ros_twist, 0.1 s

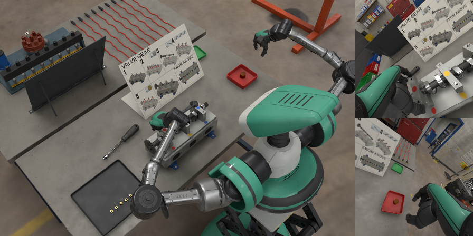R 472 -399 250, 0 0 -100, 97 -25 0, 23, tips 15 21 125, 15 73 125, 6 44 74, -10 40 66, -21 39 59. L 451 194 181, 0 0 -100, -100 -7 0, 55, tips 15 1 125, 15 -93 126, 7 -45 63, -10 -43 56, -22 -41 51. Base. Camera -263 698 1404, 47 -38 -80, -65 -76 -2

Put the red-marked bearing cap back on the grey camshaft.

right_twist: {linear: {x: 0.000, y: 0.000, z: 0.000}, angular: {x: 0.00, y: 0.00, z: 0.00}}
right_gripper: {position: 0.023}
right_thumb: {thumb_x: 0.000, thumb_y: 0.000, thumb_z: 0.000}
right_index: {index_x: 0.000, index_y: 0.000, index_z: 0.000}
right_middle: {middle_x: 0.000, middle_y: 0.000, middle_z: 0.000}
right_ring: {ring_x: 0.000, ring_y: 0.000, ring_z: 0.000}
right_little: {little_x: 0.000, little_y: 0.000, little_z: 0.000}
left_twist: {linear: {x: -0.002, y: 0.002, z: -0.041}, angular: {x: 0.00, y: 0.00, z: 0.00}}
left_gripper: {position: 0.040}
left_thumb: {thumb_x: 0.000, thumb_y: 0.000, thumb_z: 0.000}
left_index: {index_x: 0.000, index_y: 0.000, index_z: 0.000}
left_middle: {middle_x: 0.000, middle_y: 0.000, middle_z: 0.000}
left_ring: {ring_x: 0.000, ring_y: 0.000, ring_z: 0.000}
left_little: {little_x: 0.000, little_y: 0.000, little_z: 0.000}
cmd_vel: {linear: {x: 0.000, y: 0.000}, angular: {z: 0.00}}
